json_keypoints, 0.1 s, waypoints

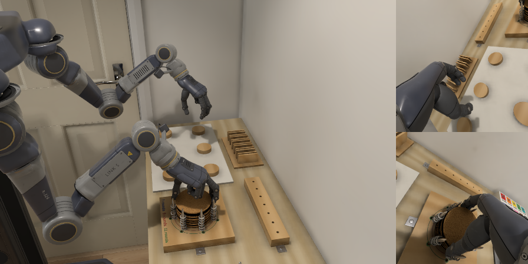R 482 -136 87, 0 0 -100, 98 -22 0, 93, tips 15 -9 124, 23 98 125, 7 102 126, -10 42 59, -22 40 54. L 540 232 158, 0 0 -100, -82 58 0, 49, tips 14 -15 124, 24 -79 125, 6 -79 125, -10 -40 66, -21 -39 59. Base. Camera 402 -830 704, 12 86 -50, 99 -15 -3
{"right": {"points": [482.4, -136.1, 207.3, 427.0, -123.6, 87.3, 537.8, -148.1, 87.3], "thumb": [15.3, -8.6, 123.9], "index": [23.4, 97.8, 124.9], "middle": [6.6, 101.8, 125.5], "ring": [-10.1, 41.8, 59.0], "little": [-21.8, 40.3, 53.6]}, "left": {"points": [540.6, 232.7, 278.3, 511.9, 252.3, 158.3, 568.3, 212.2, 158.2], "thumb": [14.5, -14.9, 124.2], "index": [23.9, -79.0, 125.4], "middle": [6.4, -79.3, 125.4], "ring": [-9.8, -40.1, 65.7], "little": [-21.0, -38.5, 59.1]}, "base": [0.0, 0.0, 0.000]}

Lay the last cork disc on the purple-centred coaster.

{"right": {"points": [482.3, -135.7, 206.5, 425.7, -123.0, 86.5, 539.0, -148.0, 86.4], "thumb": [15.3, -10.6, 123.9], "index": [23.4, 99.8, 124.9], "middle": [6.6, 103.8, 125.5], "ring": [-10.5, 41.2, 59.6], "little": [-21.2, 40.5, 54.3]}, "left": {"points": [540.2, 233.1, 278.0, 511.7, 252.9, 157.9, 568.6, 212.4, 158.1], "thumb": [14.7, -15.4, 124.2], "index": [23.8, -78.1, 125.4], "middle": [6.4, -79.2, 125.4], "ring": [-9.8, -40.2, 65.5], "little": [-20.7, -38.5, 59.1]}, "base": [0.0, 0.4, 0.000]}
